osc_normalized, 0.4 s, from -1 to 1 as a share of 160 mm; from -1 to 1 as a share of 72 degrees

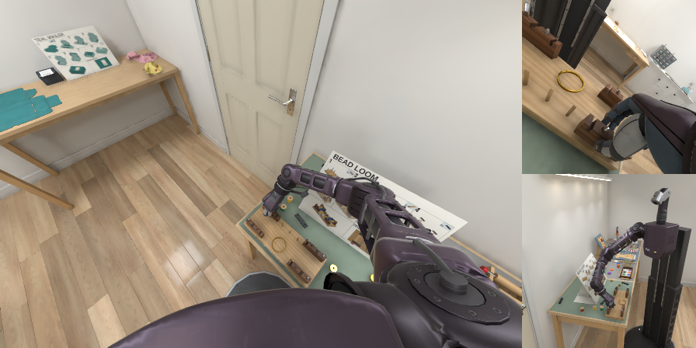R 401 -100 61, -1 0 -100, -55 83 1, 19, tips 12 22 105, 20 53 105, 5 54 105, -8 36 47, -18 35 43. Base. Head -8 55. Camera 123 -12 748, 57 -8 -82, -14 -99 0

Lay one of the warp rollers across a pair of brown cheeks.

[0.002, 0.005, 0.207, 0.000, 0.000, 0.000, 0.04, 0.000, -0.038, 0.000, -0.002, 0.051, -0.002, 0.000, 0.050, 0.000, 0.001, -0.004, 0.041, -0.002, -0.013, 0.033, 0.000, 0.000, 0.000, 0.000, 0.000]
